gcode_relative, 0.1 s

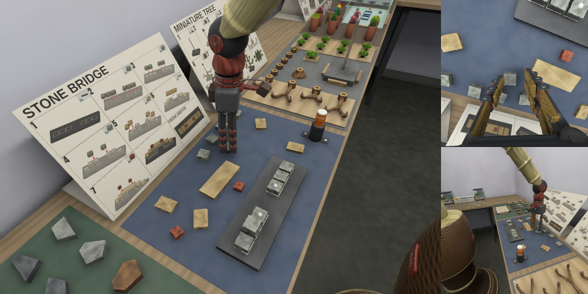R 663 -97 54, 0 0 -100, -36 93 0, 43. Base. Camera 397 365 545, 39 -60 -70, -86 -51 -4

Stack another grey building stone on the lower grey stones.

G91 G1 X1.7 Y-2.4 Z-1.1 A0.1 B-0.2 C-0.8 S43.2
